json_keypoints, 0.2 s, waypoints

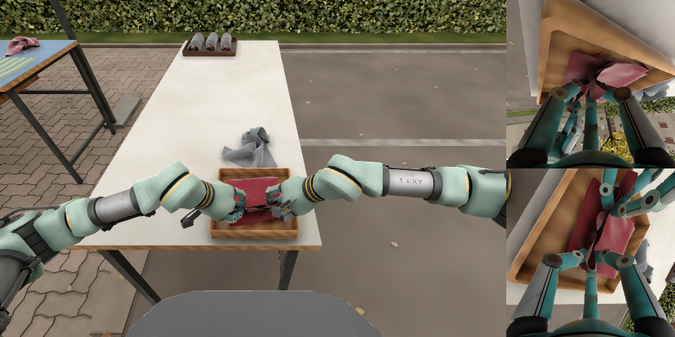R 493 -55 873, 34 50 -80, 91 6 42, 0, tips 0 -10 145, 5 4 143, -6 4 144. L 485 39 871, 40 -44 -80, 56 81 -17, 0, tips 0 7 148, 9 -5 149, -6 -2 148. Base. Head 0 45. Camera 107 0 1397, 71 0 -71, 0 -100 0
{"right": {"points": [453.0, -114.3, 968.8, 484.3, -55.4, 868.6, 502.5, -54.1, 877.0], "thumb": [0.0, -10.4, 145.2], "index": [5.3, 4.4, 143.3], "middle": [-5.6, 4.0, 143.7]}, "left": {"points": [437.8, 92.3, 968.0, 491.1, 47.5, 869.7, 479.7, 31.1, 873.1], "thumb": [0.0, 7.5, 148.0], "index": [8.8, -4.9, 149.0], "middle": [-6.3, -2.5, 147.7]}, "base": [0.0, 0.0, 0.000], "head": [0.002, 0.784]}

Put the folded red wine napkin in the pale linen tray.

{"right": {"points": [449.4, -114.8, 965.5, 480.4, -55.7, 865.2, 498.5, -54.3, 873.7], "thumb": [0.0, -0.2, 139.9], "index": [-4.3, -2.1, 136.6], "middle": [4.6, -2.7, 136.7]}, "left": {"points": [433.5, 92.5, 964.4, 490.1, 51.8, 865.4, 472.6, 26.7, 870.6], "thumb": [0.0, -8.9, 138.5], "index": [-14.3, 8.1, 133.9], "middle": [13.4, 7.6, 134.5]}, "base": [0.3, -0.2, 0.000], "head": [0.003, 0.784]}
